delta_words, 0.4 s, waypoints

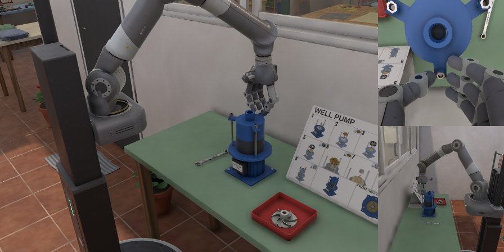R 238 624 1351, 0 100 0, -55 0 83, 17, tips 0 -21 176, 30 19 178, 0 20 178, -30 20 178. Camera 891, -4 45 89, 100 8 0

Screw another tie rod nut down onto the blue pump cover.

R down 4 ccw 27 open 1t500500500i500500500m500500500r500501501
